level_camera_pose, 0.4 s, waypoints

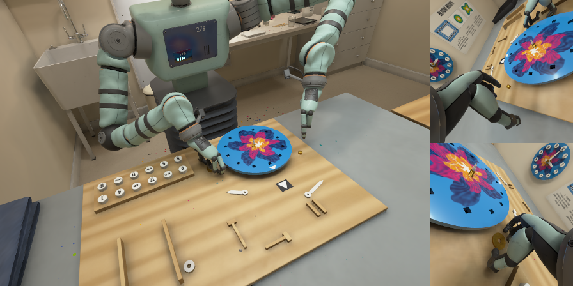R -57 470 469, 0 100 -1, 68 -1 -73, 27, tips 13 13 90, 13 67 91, 6 37 62. L 224 411 561, 0 100 0, 28 0 96, 48, tips 13 2 103, 12 -80 105, 5 -37 62. Base. Camera 480, -7 62 78, 99 10 0
R486617367500600499568499427027t500500500i500500500m500500500 L556603390500600500528500596048t500500500i500500500m500500500 B500500500

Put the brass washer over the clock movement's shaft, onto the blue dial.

R486618367500600500569500427019t500504500i500492500
